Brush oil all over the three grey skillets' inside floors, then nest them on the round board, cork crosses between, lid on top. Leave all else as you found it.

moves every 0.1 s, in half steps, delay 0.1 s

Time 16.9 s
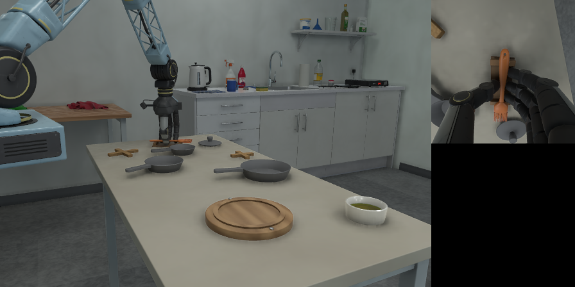C513 R450579611501600506510494599011t500481676i530517678m500515678r470514678e419424535

Rt500504498i500499499m500498499r500499499
Rt500514495i500495498m500495498r500496498
Rt500522491i500490496m500490496r500493496
R500490500t500522490i500489496m500489495r500491496
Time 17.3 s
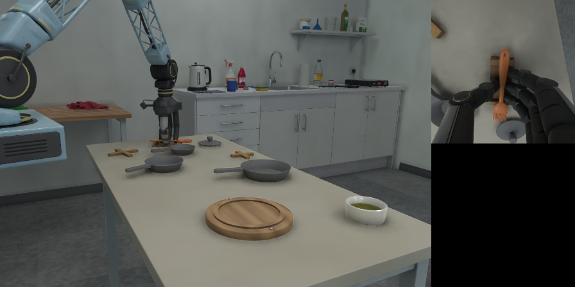C513 R450579611501600506510494599008t500483675i530516677m500514678r470513678e419424535

R500474500t500520491m500488495r500490496
R500458500i500489496
R500452498
R500460498
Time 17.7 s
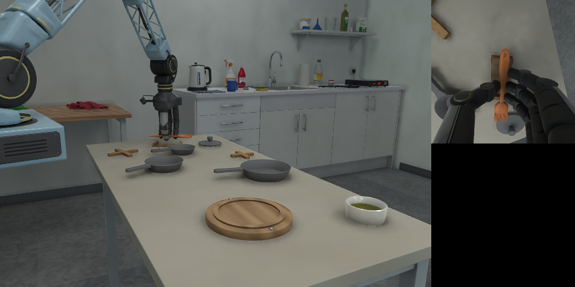C513 R450572611501600507510493599007t500483675i530516677m500514678r470513678e417420532

R500478500
R500492500
hold
hold
